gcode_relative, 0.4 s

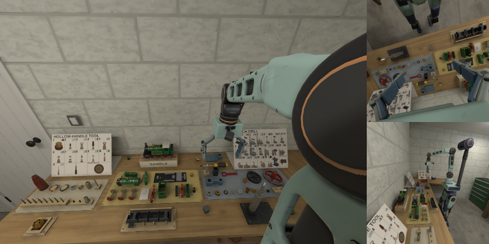R 402 -44 368, 0 0 -100, 0 100 0, 138. Base. Camera 10 132 759, 88 -3 -48, -3 -100 0

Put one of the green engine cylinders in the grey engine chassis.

G91 G1 X-1.3 Y-8.0 Z0.9 A0.0 B0.0 C-1.0 S98.0
M100 (base) 0.4 -0.1 0.0
